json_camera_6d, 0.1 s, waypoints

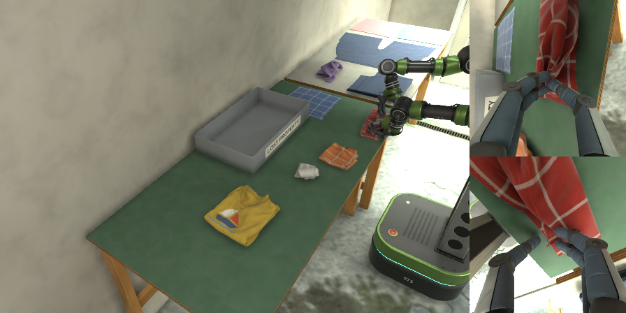R 747 -206 1786, 2 76 65, -49 -56 67, 22, tips 0 -20 146, 12 19 147, -12 19 147. L 639 -124 1674, -32 5 94, 59 79 16, 0, tips 0 8 146, 12 -5 147, -12 -4 147. Base. Camera 1004, -4 -78 -62
{"right": {"position": [0.747, -0.206, 1.786], "rotation": [-0.869, 0.336, -0.364, -0.495, -0.556, 0.668], "gripper": 0.022, "thumb": [0.000, -0.020, 0.146], "index": [0.012, 0.019, 0.147], "middle": [-0.012, 0.019, 0.147]}, "left": {"position": [0.639, -0.124, 1.674], "rotation": [0.738, -0.610, 0.289, 0.592, 0.791, 0.157], "gripper": 0.000, "thumb": [0.000, 0.008, 0.146], "index": [0.012, -0.005, 0.147], "middle": [-0.012, -0.004, 0.147]}, "base": [0.000, 0.000, 0.000]}

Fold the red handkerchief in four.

{"right": {"position": [0.747, -0.204, 1.789], "rotation": [-0.870, 0.337, -0.360, -0.492, -0.544, 0.680], "gripper": 0.022, "thumb": [0.000, -0.019, 0.145], "index": [0.012, 0.020, 0.146], "middle": [-0.012, 0.019, 0.147]}, "left": {"position": [0.639, -0.124, 1.674], "rotation": [0.738, -0.609, 0.289, 0.591, 0.791, 0.158], "gripper": 0.000, "thumb": [0.000, -0.007, 0.139], "index": [0.012, 0.008, 0.142], "middle": [-0.012, 0.008, 0.142]}, "base": [0.000, 0.000, 0.000]}
